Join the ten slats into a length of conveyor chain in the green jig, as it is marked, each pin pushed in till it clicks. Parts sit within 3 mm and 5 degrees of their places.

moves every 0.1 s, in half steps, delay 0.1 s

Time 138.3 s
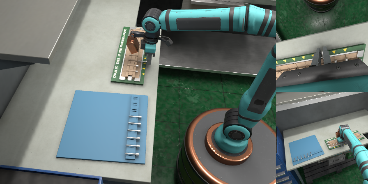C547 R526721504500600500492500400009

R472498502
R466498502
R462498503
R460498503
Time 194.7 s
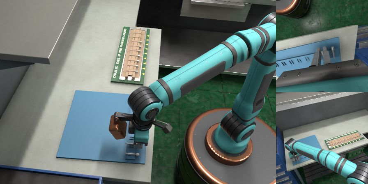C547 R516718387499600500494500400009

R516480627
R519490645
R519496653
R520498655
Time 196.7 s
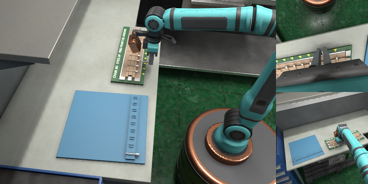C547 R528715500499600499492499400009

R519500657502502500500
R519500657
R519502655
R515508651
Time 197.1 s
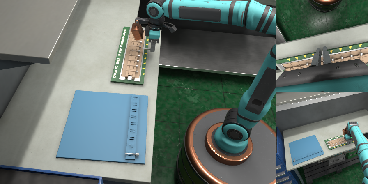C547 R531715525499600499491499400009

R509516644
R500526612
R491532577
R492526541
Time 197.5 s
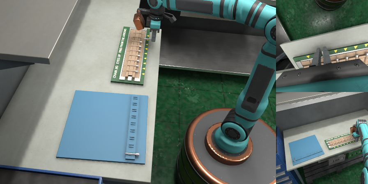C547 R533717547499600499491499400009

R493514517
R499504506502500500500
hold
hold
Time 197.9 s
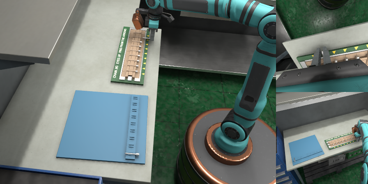C547 R531721552500600500491500400009

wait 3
R502498496
R501498494
hold
R502496496
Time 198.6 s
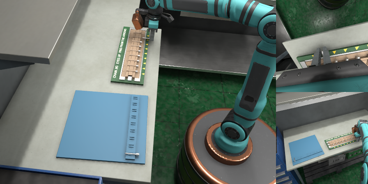C547 R531721552500600500491500400009

hold
hold
R496496498500502498500
R490498499
R482498502
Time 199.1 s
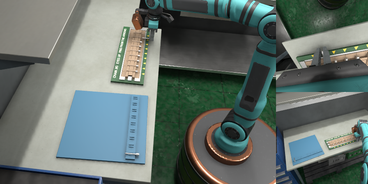C547 R531721552500600500491500400009

R478498502
R472496501
R466496501
R462498502
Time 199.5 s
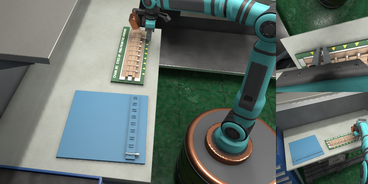C547 R527721552501600500490500400009

R462498504
R466496501
R472498501
R476498500
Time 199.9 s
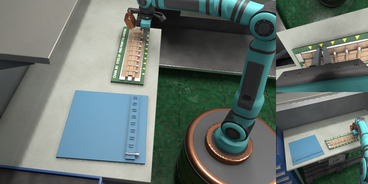C547 R522721553501600500490500400009

R480498502
R486498501
hold
R496498498
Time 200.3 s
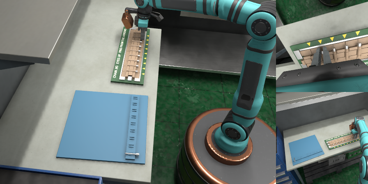C547 R519721553502600500490500400009

hold
R500498498
R504498498
R506498497
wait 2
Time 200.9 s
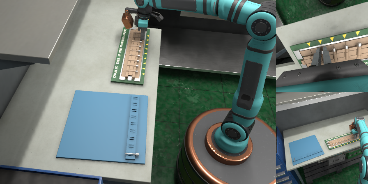C547 R519721553501600500490500400009

R504498498500500500514
hold
hold
hold
